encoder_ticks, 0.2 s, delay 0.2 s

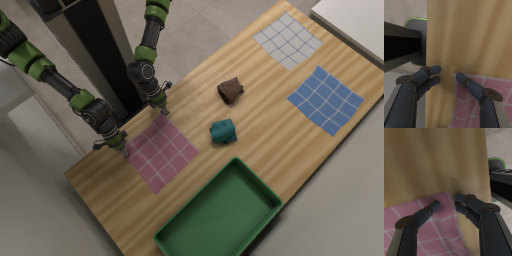R joints -12 -29 98 -27 -34 -138, 301 -204 797, 1 0 -100, -98 20 -1, 27, tips 0 -23 146, 12 22 146, -12 22 147. L joints -56 -17 93 146 61 72, 266 18 806, -9 0 -100, 99 5 -9, 28, tips 0 24 145, 12 -22 146, -12 -22 146. Torso joints 784. Base. Camera 675 -167 1750, -24 23 -94, 68 74 1
1915,1715,3161,1737,1666,473,27,0,-23,146,12,22,146,-12,22,147,1406,1851,3105,3709,2739,2869,28,0,24,145,12,-22,146,-12,-22,146,784,0,0,2048

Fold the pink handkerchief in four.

1916,1717,3157,1740,1666,469,30,0,-25,146,12,22,147,-12,22,147,1389,1875,3087,3674,2756,2902,29,0,24,145,12,-22,147,-12,-22,146,784,0,0,2048
